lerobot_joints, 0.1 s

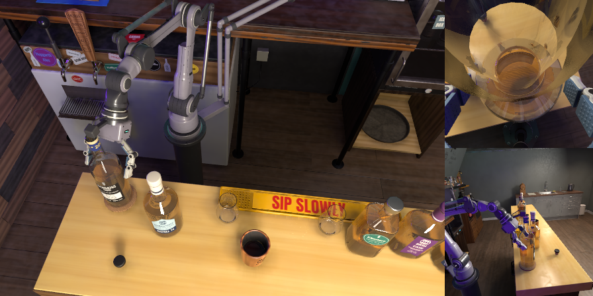R joints 60 -20 79 2 53 -1, 215 -362 150, 33 -51 -80, -86 -50 -3, 106. Camera 782 -432 928, -46 37 -81, 62 79 1
{"j1.pos": 60.2, "j2.pos": -19.6, "j3.pos": 79.0, "j4.pos": 2.2, "j5.pos": 53.0, "j6.pos": -0.6, "grip.pos": 100}

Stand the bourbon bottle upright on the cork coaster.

{"j1.pos": 60.3, "j2.pos": -22.2, "j3.pos": 71.9, "j4.pos": 2.3, "j5.pos": 53.0, "j6.pos": -0.7, "grip.pos": 100}
